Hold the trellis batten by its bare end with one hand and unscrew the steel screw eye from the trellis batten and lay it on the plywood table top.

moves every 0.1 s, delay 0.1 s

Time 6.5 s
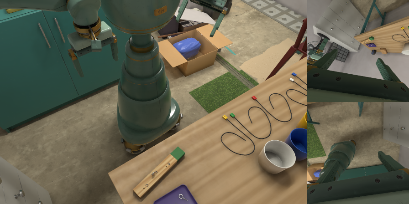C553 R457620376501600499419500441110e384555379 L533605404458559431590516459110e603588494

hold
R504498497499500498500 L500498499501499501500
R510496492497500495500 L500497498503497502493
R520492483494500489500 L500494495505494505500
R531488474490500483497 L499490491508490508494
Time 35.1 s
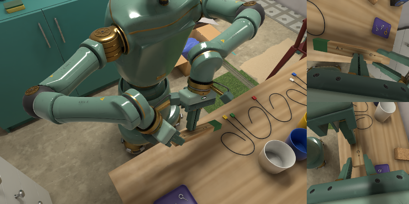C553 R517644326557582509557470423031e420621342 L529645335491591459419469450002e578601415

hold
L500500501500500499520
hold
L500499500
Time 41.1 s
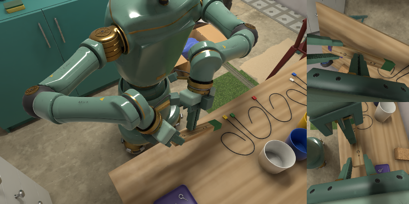C553 R517644326557582510556470423031e420621342 L529645335492591459578532554003e577618410

hold
L499500501500496502500
L500500501502477511500
L500500501504457520500
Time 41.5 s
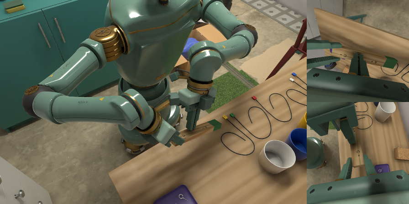C553 R517644326557582510557470423031e420621343 L529645335491590458577532555002e577618410

L500499500505446524500
L499499501505444525500
L499499501505443526500
L500500501505444526500e502486503
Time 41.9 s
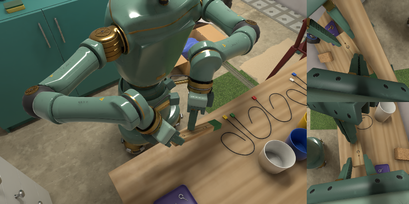C553 R517644326557582510557470423031e420621342 L529645335492591458504542591002e578615411

L500500500505444526500
L500500500505444525500
L500499501505444525500
L500500501505444525500
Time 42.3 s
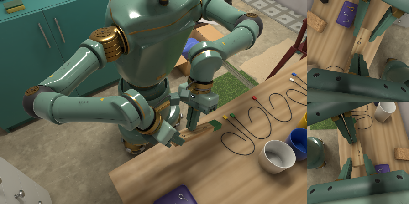C553 R517644326557582510556470423031e420621342 L529645335491591458425522563002e579609412

L500500501505443526500
L500500500505443526500
L500500500505443526500
L500500501504448523500e496485503
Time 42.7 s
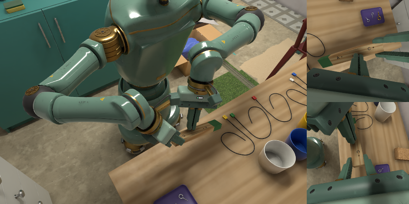C553 R517644326557582510556470423031e420621342 L529645335491591459402485487002e578604414

L500500501503467514500
L500500501501486506500
L500500500
hold
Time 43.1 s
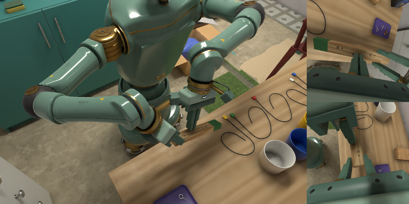C553 R517644326557582510557470423031e420621342 L529645335491591459420469449002e578600415

L500500500500500499520
hold
hold
L500499501
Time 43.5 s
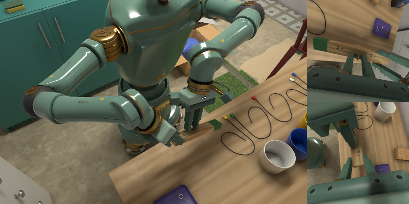C553 R517643326557582510556470423031e420621342 L529645335492591459419470449022e577600415

L500499501499504498500
L500499501498523490500
L499499501496543480500
L499499500495554475500
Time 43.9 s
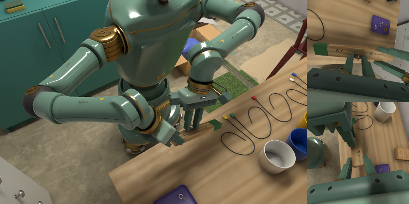C553 R517643326557582510556470423031e420621342 L529645335492591459408477469023e578601414

L499499500495556474500
L500499501495557474500
L500499501495556475500
L500499501495556474500e500508498
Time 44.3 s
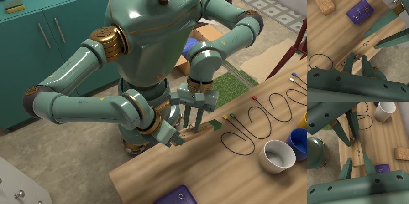C553 R517644326557582510556470423031e420621342 L529645335492591458413514547023e579607413

L499499500495556474500
L499499500495556474500
L500500500495556474500
L500499500495556474500
